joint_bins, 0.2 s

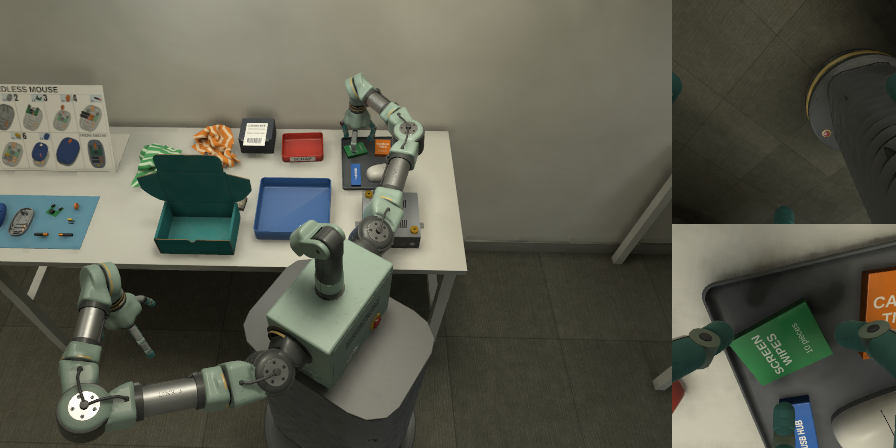R joints 112 80 -115 61 -119 107 -46, 385 -695 55, 0 0 -100, -99 14 0, 78, tips 0 -47 147, 41 24 147, -41 24 147. L joints 123 55 -109 112 -106 112 -57, 428 290 173, 0 0 -100, 25 -97 0, 142, tips 0 82 147, 71 -41 147, -71 -41 147. Torso joints 248. Base. Camera -340 499 1413, 34 -50 -80, -83 -56 -1

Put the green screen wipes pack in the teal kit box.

117 130 129 131 137 114 136 142 128 128 128 128 128 128 128 128 128 128 128 128 128 128 128 128 255 128 128 128 128 128 128 128 128 128 128 128 128 128
